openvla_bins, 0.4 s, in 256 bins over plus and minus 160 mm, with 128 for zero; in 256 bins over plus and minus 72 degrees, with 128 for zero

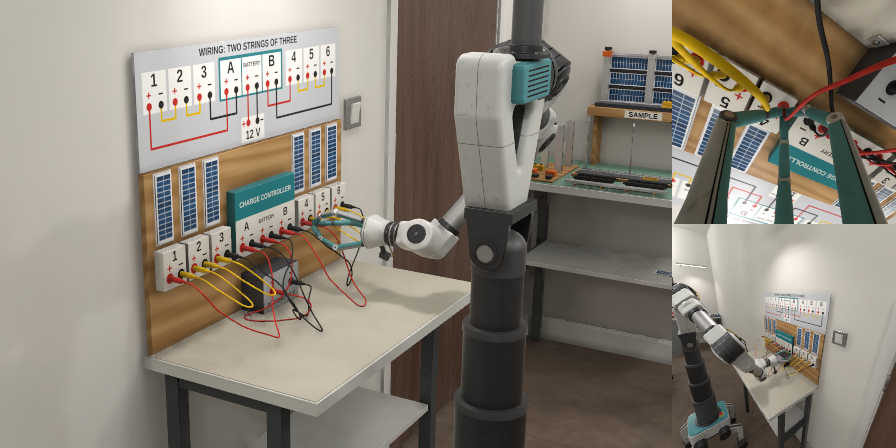R -48 1 2433, -86 -11 50, -51 23 -83, 1, tips 0 -8 199, 6 5 200, -4 3 198. Base. Camera 1631, 0 -96 -27

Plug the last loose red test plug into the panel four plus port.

122 127 132 128 128 128 20 128 132 126 124 126 125 132 125 125 128 128 128
